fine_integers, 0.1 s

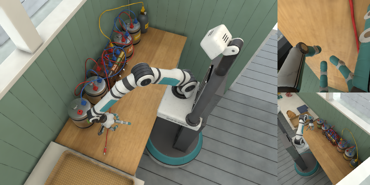R 417 330 92, -34 -32 -88, 51 -85 11, 30, tips 0 -23 147, 113 -37 129, 13 18 147, -13 19 147, -113 -37 129. Base. Camera 62 758 1395, 20 -47 -86, -92 -38 0
41658,33017,9154,27520,7284,-6234,2975,0,-2286,14666,11257,-3692,12927,1347,1848,14670,-1343,1855,14672,-11253,-3682,12927,0,0,0

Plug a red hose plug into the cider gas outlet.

41348,33054,6937,27531,7288,-6219,2961,0,-2260,14695,11279,-3618,12899,1298,1797,14690,-1297,1825,14692,-11278,-3694,12903,3,-3,-2
